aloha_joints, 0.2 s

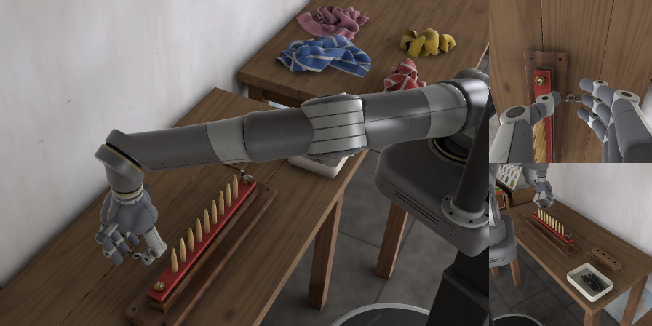R joints -88 72 -55 64 34 79 -9, 395 628 959, 3 2 -100, 92 39 3, 37, tips 0 -30 176, 30 25 177, 0 30 179, -30 26 177. Torso joints 877. Base. Camera -414 982 1965, 58 -47 -66, -62 -78 1
[-1.537, 1.263, -0.953, 1.116, 0.592, 1.378, -0.154, 0.25, 0.000, -0.030, 0.176, 0.030, 0.025, 0.177, 0.000, 0.030, 0.179, -0.030, 0.026, 0.177, 0.877, 0.000, 0.000, 0.000]

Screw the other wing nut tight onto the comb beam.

[-1.649, 1.217, -0.957, 1.249, 0.620, 1.323, -0.122, 0.15, 0.000, -0.026, 0.174, 0.030, 0.025, 0.177, 0.000, 0.021, 0.177, -0.030, 0.026, 0.177, 0.877, 0.000, 0.000, 0.000]
